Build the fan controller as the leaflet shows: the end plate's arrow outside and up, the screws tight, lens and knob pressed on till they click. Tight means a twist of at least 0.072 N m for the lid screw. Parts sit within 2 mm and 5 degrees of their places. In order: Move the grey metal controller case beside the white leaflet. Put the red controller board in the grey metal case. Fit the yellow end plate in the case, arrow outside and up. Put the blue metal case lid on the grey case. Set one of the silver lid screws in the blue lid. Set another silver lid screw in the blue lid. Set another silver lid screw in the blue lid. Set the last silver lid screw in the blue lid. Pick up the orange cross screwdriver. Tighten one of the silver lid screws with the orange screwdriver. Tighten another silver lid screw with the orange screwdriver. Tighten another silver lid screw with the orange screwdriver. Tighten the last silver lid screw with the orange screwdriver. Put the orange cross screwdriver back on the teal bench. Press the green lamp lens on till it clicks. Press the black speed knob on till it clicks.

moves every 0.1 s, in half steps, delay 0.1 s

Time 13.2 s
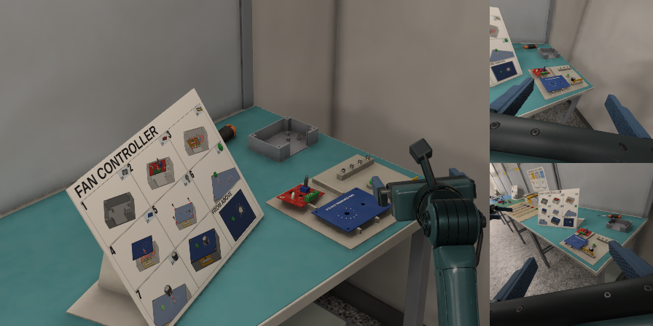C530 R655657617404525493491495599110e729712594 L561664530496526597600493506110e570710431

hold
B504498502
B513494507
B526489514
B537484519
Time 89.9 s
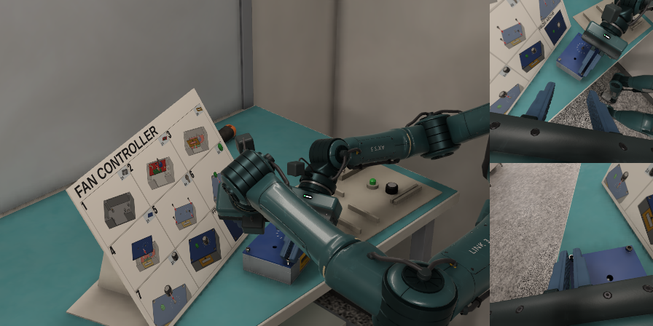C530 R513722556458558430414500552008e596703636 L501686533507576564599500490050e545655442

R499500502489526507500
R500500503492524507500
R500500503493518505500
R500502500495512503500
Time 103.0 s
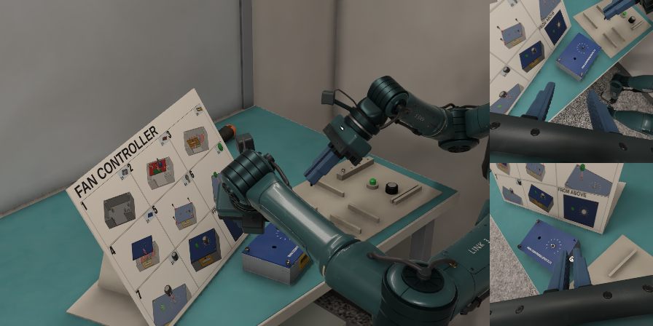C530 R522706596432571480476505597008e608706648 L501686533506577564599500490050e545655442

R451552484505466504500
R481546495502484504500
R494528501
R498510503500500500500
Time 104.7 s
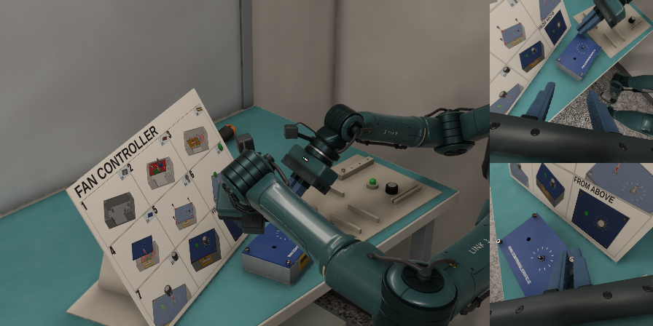C530 R509721594438571466451500587008e606706645 L501686533506576564599500490050e545655442

R500506500
hold
R499502502
hold
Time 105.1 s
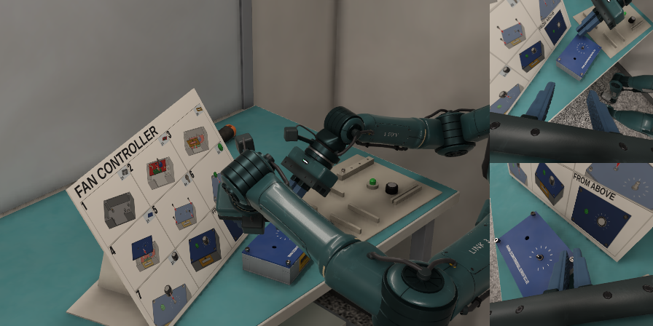C530 R509722594438571466451500587008e606706645 L501686533506576564599500490050e545655442

hold
R500502500
R500504500
hold
R499502502
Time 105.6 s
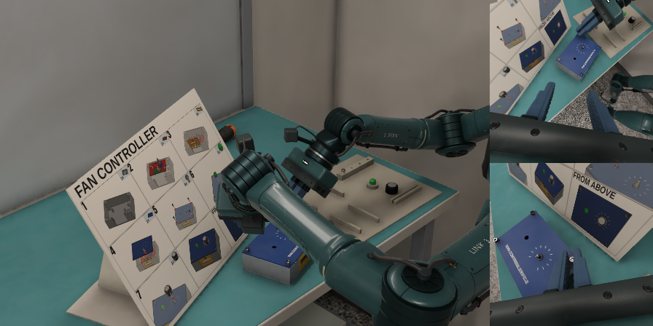C530 R509722594438571466451500587008e607707645 L501686533506576564599500490050e545655442

hold
hold
R499502502500500500515
R499502502500500500508
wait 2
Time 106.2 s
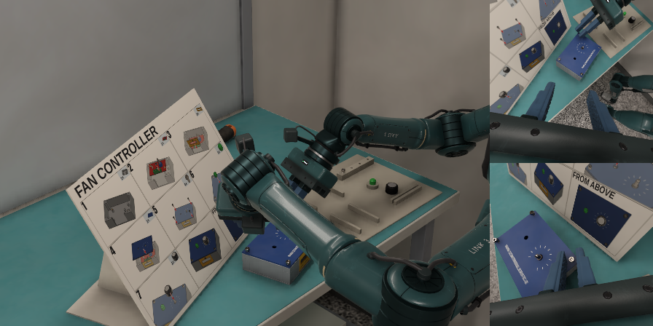C530 R509723594438571466451500587016e607707645 L501686533506576564599500490050e545655442

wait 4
R501502498
hold
hold
R501482498
R503460500498500499500
R516444505492504497500
R537438512486510492500
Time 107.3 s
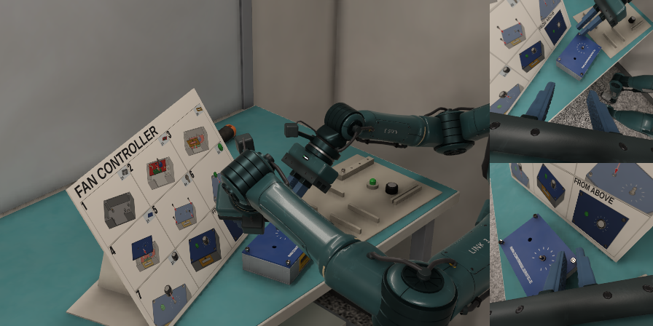C530 R510718594438571465451501587016e606705645 L501686533507576564599500490050e545655442

R557428518479516488500
R573422525473522486500
R580424528471524482500
R582430535472522483500e534494527
